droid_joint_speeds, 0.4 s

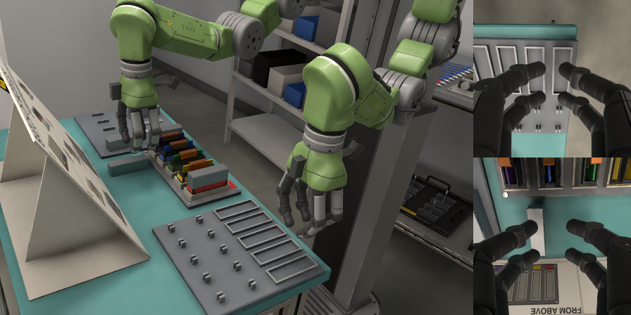R joints -16 26 25 59 125 142 51, 588 -52 85, -1 1 -100, 1 100 1, 29, tips 18 -22 146, 18 23 146, -18 23 147, -18 -23 146. L joints 19 -14 60 72 111 159 0, 453 328 96, 0 0 -100, 2 100 0, 13, tips 19 14 146, 18 -15 146, -18 -15 146, -18 15 146. Torso joints 791. Base. Camera 890 718 542, -51 -70 -51, -84 54 10

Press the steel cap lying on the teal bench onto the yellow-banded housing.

[0.11, 0.14, -0.27, -0.08, 0.28, -0.39, 0.17, 0.77, 0.000, 0.000, 0.000, 0.000, 0.000, 0.000, 0.000, 0.000, 0.000, 0.000, 0.000, 0.000, 0.00, 0.00, 0.00, 0.00, 0.00, 0.00, 0.00, 0.90, 0.000, 0.000, 0.000, 0.000, 0.000, 0.000, 0.000, 0.000, 0.000, 0.000, 0.000, 0.000, 0.000, 0.000, 0.000, 0.000]
